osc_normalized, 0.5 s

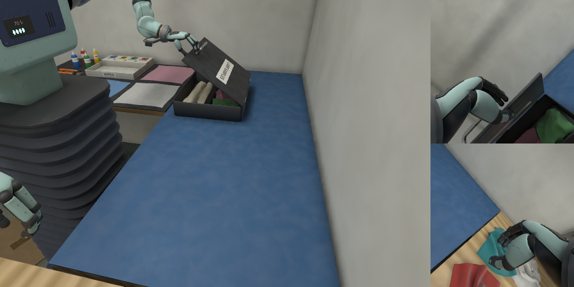R 348 -388 243, 0 0 -100, 100 9 0, 29, tips 12 19 105, 18 60 105, 3 60 105. L 320 427 239, 56 3 -83, -83 -4 -56, 19, tips 13 -23 105, 18 -54 106, 4 -55 106. Base. Camera 662 -528 527, -21 79 -58, 97 25 0

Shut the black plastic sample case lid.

[-0.002, 0.000, 0.001, 0.000, 0.000, 0.000, 0.28, 0.000, 0.000, 0.000, 0.000, 0.000, 0.000, 0.000, 0.000, 0.000, -0.150, -0.010, -0.282, 0.000, -0.149, -0.004, 0.56, 0.000, 0.000, 0.000, 0.000, 0.000, 0.000, 0.000, 0.000, 0.000, 0.000, 0.000, 0.000]
